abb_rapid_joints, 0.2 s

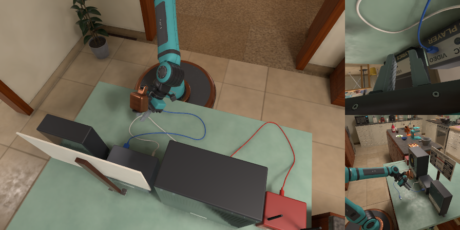R joints -22 -21 132 -48 55 85, 513 35 96, 54 -44 -71, 63 77 0, 22. Camera 903 339 881, -47 -20 -86, -31 95 -4
MoveAbsJ [-21.9,-21.1,132.2,-48.5,54.9,85.4], vmax, fine, tool0;
g_MoveTo 21.8;

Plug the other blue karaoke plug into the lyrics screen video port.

MoveAbsJ [-27.6,-20.2,132.3,-48.3,67.3,99.4], vmax, fine, tool0;
